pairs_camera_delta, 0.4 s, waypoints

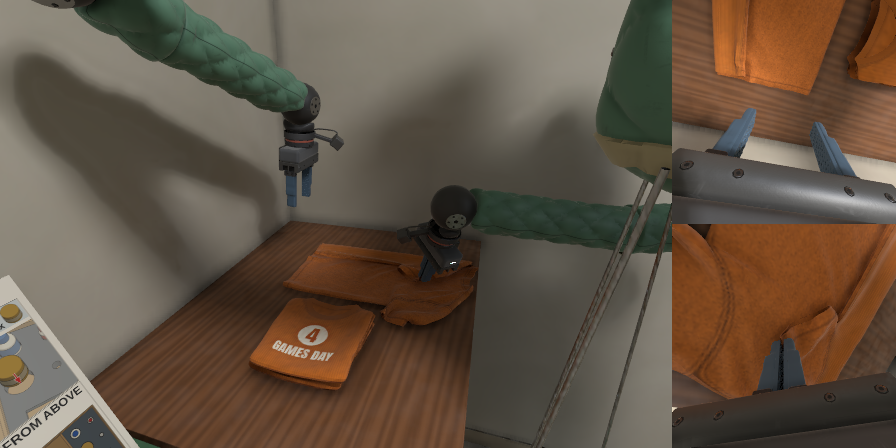R 206 117 925, -11 72 69, -36 -67 65, 3. L -86 -65 936, -4 91 40, -35 36 -86, 66. Base. Camera 501, -4 -93 -38

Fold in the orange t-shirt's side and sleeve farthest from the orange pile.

R: position x=-3 y=+6 z=-5 rotation rx=+2.2 ry=-2.5 rz=+0.0 grip=-2 | L: position x=+0 y=+0 z=+0 | base forward=+0 left=+0 turn_left=+0.0
